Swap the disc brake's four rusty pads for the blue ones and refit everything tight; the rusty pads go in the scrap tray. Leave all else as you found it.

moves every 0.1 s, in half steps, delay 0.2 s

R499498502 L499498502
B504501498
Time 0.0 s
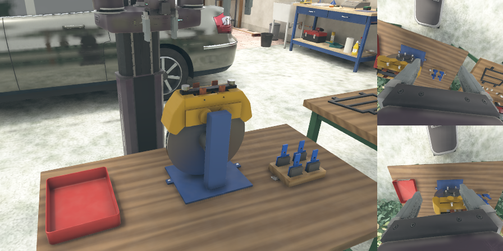C527 R474554521499600501586500551094e444438546 L545537560499600500586500552094e514431600

B514502494
B527503488
B539505482
B549506477
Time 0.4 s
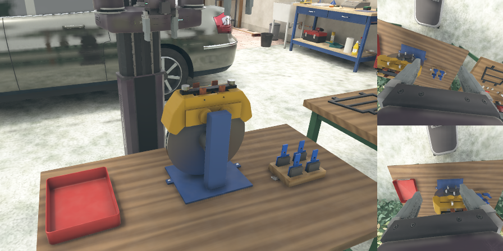C527 R475553518500600500587500550094e447438542 L547536556500600500587500550094e517431594

B555507474
B557507474
L496498503 B555507475
B550506477
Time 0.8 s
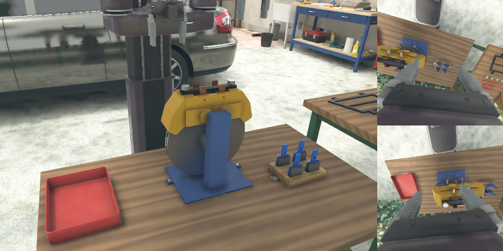C527 R483554496499600501590500543094e456438524 L558537529499600501590500544094e530432571

B541505480
B530503486
B517502492
R494498506
